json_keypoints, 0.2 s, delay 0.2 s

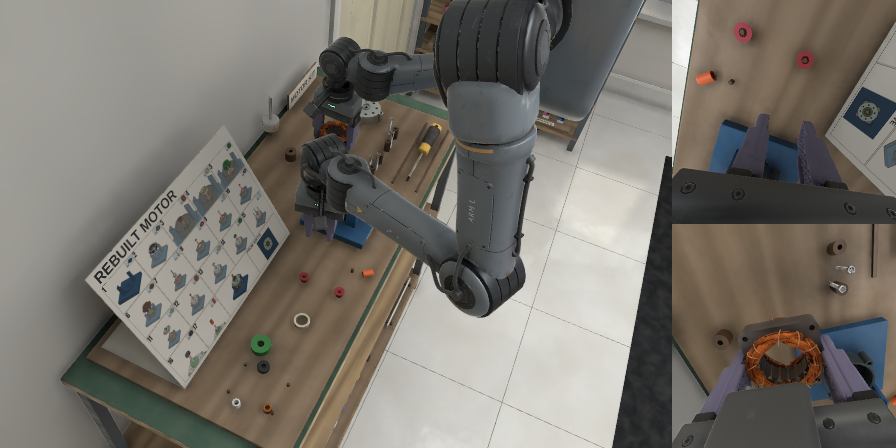R 363 -105 125, 0 0 -100, -100 4 0, 71. L 278 132 101, 0 0 -100, 98 22 0, 32. Base. Camera -37 849 1087, 23 -59 -78, -90 -44 6
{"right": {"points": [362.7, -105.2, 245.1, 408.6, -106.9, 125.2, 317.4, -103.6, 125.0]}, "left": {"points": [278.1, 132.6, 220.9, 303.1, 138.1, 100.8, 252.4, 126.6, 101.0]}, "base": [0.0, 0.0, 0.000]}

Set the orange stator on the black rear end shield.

{"right": {"points": [305.1, -30.1, 262.9, 345.2, -30.2, 143.0, 265.6, -30.5, 142.8]}, "left": {"points": [277.0, 209.3, 188.2, 302.7, 214.7, 68.2, 251.7, 204.5, 68.1]}, "base": [0.0, 0.1, 0.000]}
